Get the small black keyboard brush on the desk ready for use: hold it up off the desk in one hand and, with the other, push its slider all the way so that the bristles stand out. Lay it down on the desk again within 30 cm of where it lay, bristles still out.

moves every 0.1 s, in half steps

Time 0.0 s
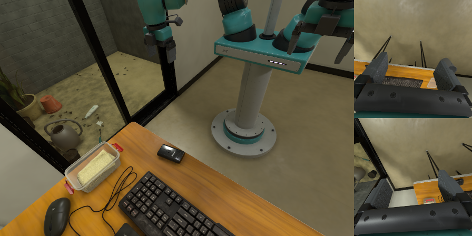C546 R480581413500600500578500437094 L587562358500600500578499437094

L500500500500500500474
R499502489 L483508493505492502500
R498504474497498499500 L460518485513478502500
R495508460495496498500 L438530476520466503500
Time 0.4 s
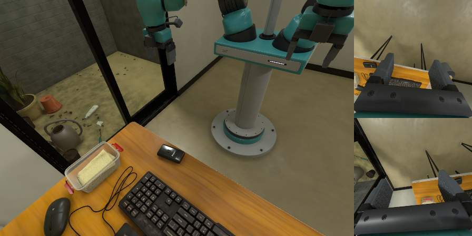C546 R480581409500600499578499438094 L581565356499600506584504446068

R494508454493496499500 L426534471525458505500
R493512445493496499500 L417540467528454506500
R492510438492498497500 L416540470528452506500
R491512432490496498500 L416540470529450507500
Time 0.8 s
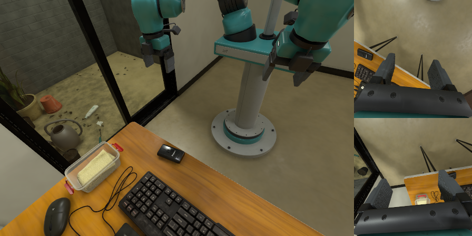C546 R478584397502600493580494440094 L563573349489596524597516480068

R493512431490496498500 L419538470529450507500
R492512434490496498500 L422538471528452506500
R492512434490496498500 L419540470529452507500
R492510434490494498500 L421540470529452507500
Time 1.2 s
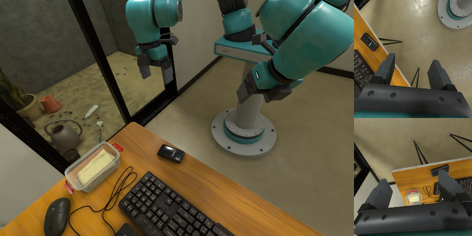C546 R477586382503599486582489443094 L546582342473589537596520520068

R492512434492494497500 L421540470529452507500
R491512432492496497500 L416544470529450507500
R492512434490496498500 L416544470528450506500
R492512434490496498500 L411550468529450507500
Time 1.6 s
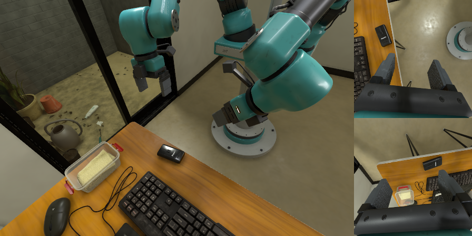C546 R475589368506598480583484447094 L528591335455579542580516557068

R493510440491496500500 L409554469529450507500
R493508445493496499500 L409560469526452507500
R494508449493498499500 L408566472525456505500
R495508455493498499500 L420566477521464505500
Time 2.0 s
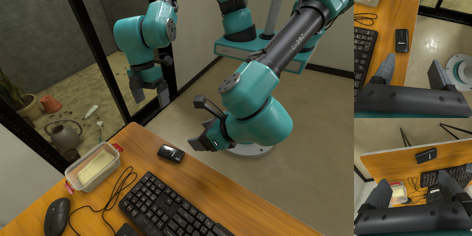C546 R474590357507597476584482450094 L510602330440569539559506580068

R495508460495498498500 L433564484514472506500
R496506466495498498500 L451556492509480504500
R498506471496498500500 L464550501505488502500
R499502480 L480532504
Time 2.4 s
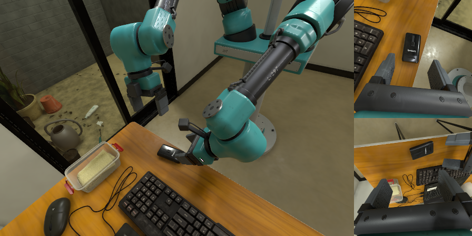C546 R473592349508596472585479452094 L498616328432564535546499589068

L492516502
hold
hold
L500502500
L493514504
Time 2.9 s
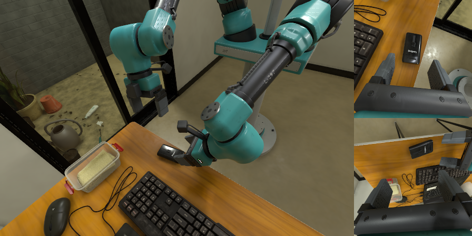C546 R473592348508596472585479452094 L498617328432564535546500589068

L486526507
L479534511500498500500
L477536512
L477534512
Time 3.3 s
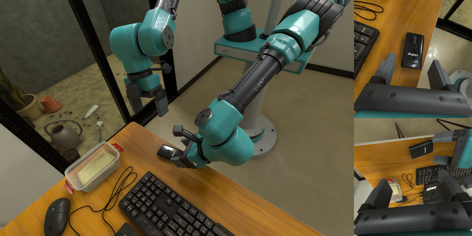C546 R473592348508596472585479452094 L494624330432564534545500589068

L481528510
L486520507
L491512505
L495506503
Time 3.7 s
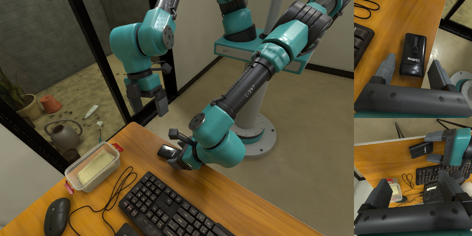C546 R473592348508596472585479452094 L491628332432564534545500589068

hold
hold
L498502501500500500460
L498502501500500500460
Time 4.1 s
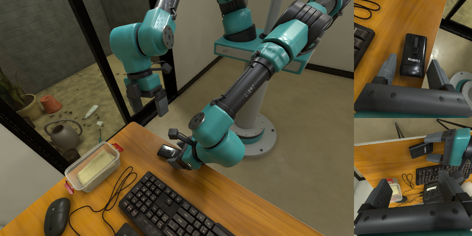C546 R473592348508596472585479452094 L490628332431564534544500590058

L499502503500502500460
L498502501500502500460
L498502501500500500490
L498502501500500500490
L498502501500500500490
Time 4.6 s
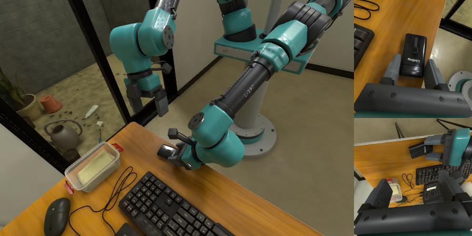C546 R473592348508596472585479452094 L490628332432564534545500589048

hold
hold
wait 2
R500508496499498498500 L502484499
R501516488 L505462497499500503500
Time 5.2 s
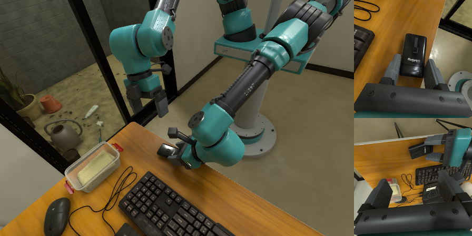C546 R473593348509596472585478453094 L490626332431564534545501589048

R502524483 L508438494493504504500
R505526479 L512428493489506506500
R508532477499500498500 L511428492483506507500
R514534475 L511440490481508508500
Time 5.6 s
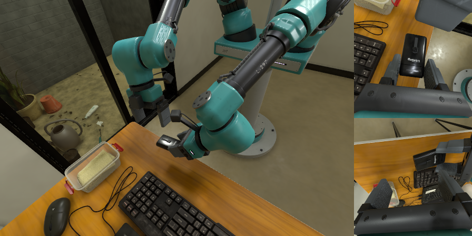C546 R475599343509595472585478453094 L493611330430564530548512587048

R515532476 L506456494483508507500
R517528480498498501500 L504470495488506507500
R514522484 L502484499493502504500
R513520486500500500500 L502496499
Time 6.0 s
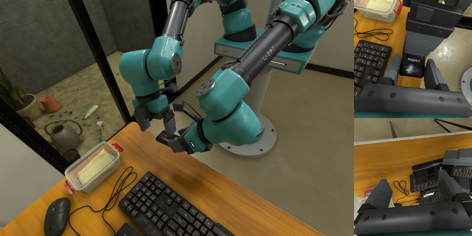C546 R478605339509595471586477454094 L493606329429564528550520584048

R507510492
hold
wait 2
R502502499
R504506498
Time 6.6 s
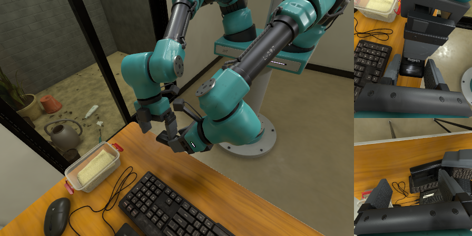C546 R479606338509595471586478453094 L494606329429564528550520584048

R504510498
R503512496
R503510496503500501500
R501508497
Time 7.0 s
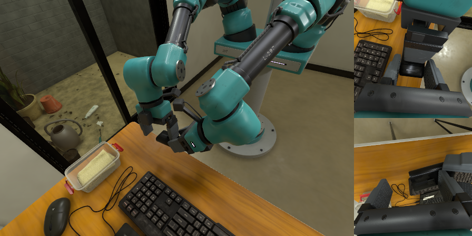C546 R480608338509596472586478453094 L494606329429564528550520584048

R499504498500500500500
R498506501
R500500500
R500498500
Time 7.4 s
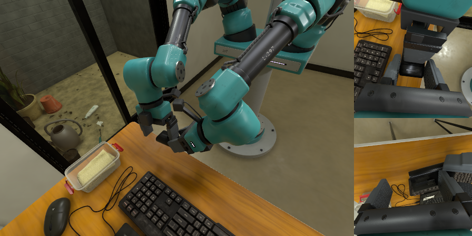C546 R479609338509596472586478453094 L493606329429564528550520584048

hold
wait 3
R493500504
R488502507
R483502511
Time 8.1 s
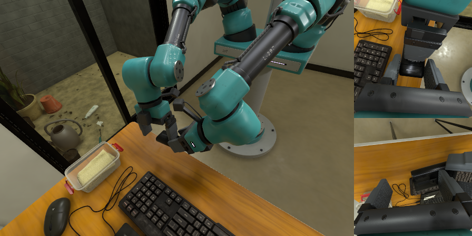C546 R478608338509596472586478453094 L493606329429564528550520584048

R483500511
R481500512
R484500508
R488500507
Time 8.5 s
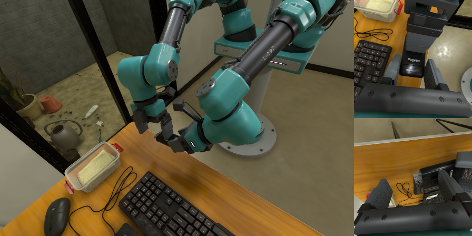C546 R475608340509596472586478453094 L494606329429564528550520584048

R491500505
R495500503
hold
hold
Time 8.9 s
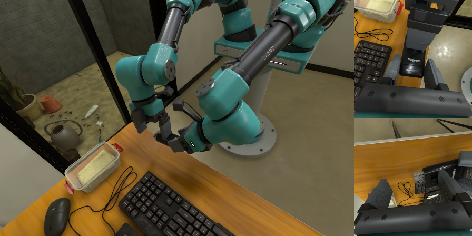C546 R474608341509596472586478453094 L493606329428564528550520584048

R507484501
R515464503 L502502499
R517444516 L497508499505498497500
R514436531 L493520499511496494500
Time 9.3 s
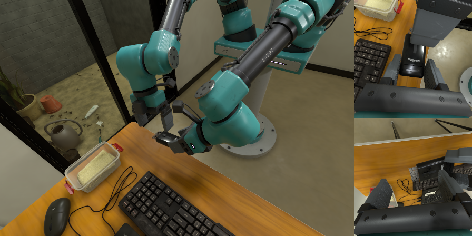C546 R476600343509596472586478453094 L493607329429565529550517585048

R511432542501502502500 L487538498517494493500
R506442546 L486554499519492492500
R503456544 L486562499516492492500
R503468535 L487560500512494493500
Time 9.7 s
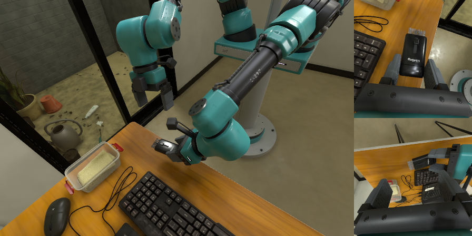C546 R478589352508596472585479452094 L490617329431565533546505588048

R502482521500500500500 L489556501
L492544502504498498500
L496530502
L497522504
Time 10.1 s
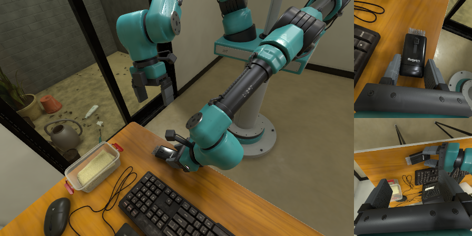C546 R478587354508596472585479452094 L489627329432565534545500589048

L498510501
hold
hold
hold
L500500500500500500518
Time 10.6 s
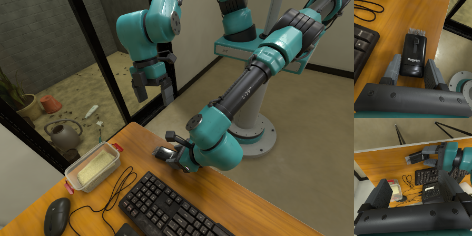C546 R478587354508596472585479452094 L489628329432565534545500589048

hold
hold
hold
hold
hold
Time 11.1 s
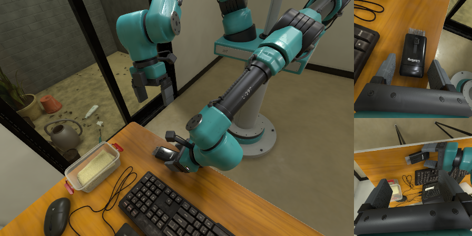C546 R478587354508596472585479452094 L489628329432565534545500589066

L504490498
L511470494
L521446489
L527428486
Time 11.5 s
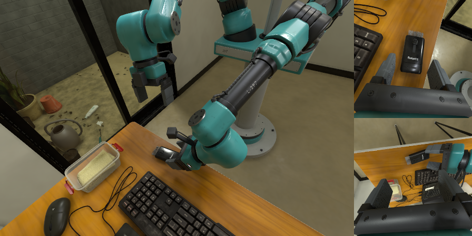C546 R478587354508596472585479452094 L490624329432565534545500589066

L530420484
L528422485
L525434487
L519446490
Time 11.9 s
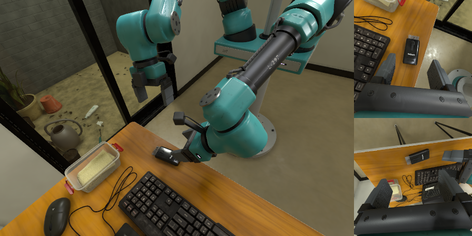C546 R478587354508596472585479452094 L497606325432565534545501589066

L512464493
L505484497
hold
hold
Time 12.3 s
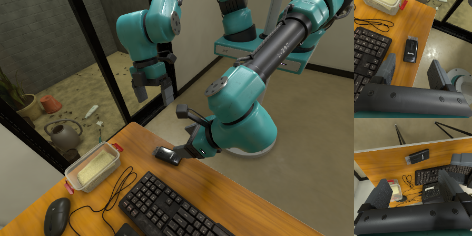C546 R478587354508596472585479452094 L499601324432565534545500589066

hold
hold
hold
hold
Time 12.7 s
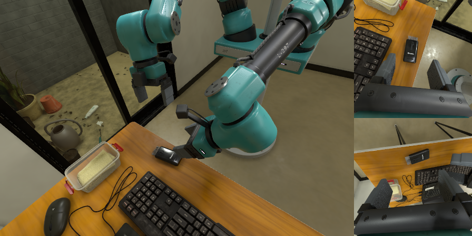C546 R478587354508596472585479452094 L499601324432565534545500589066

hold
hold
hold
hold
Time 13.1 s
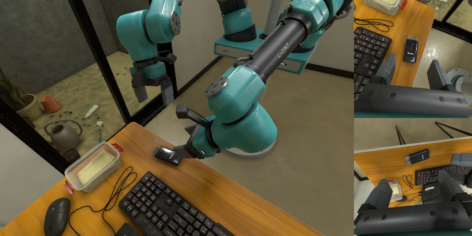C546 R478587354508596472585479452094 L499601324432565534545500589066

done
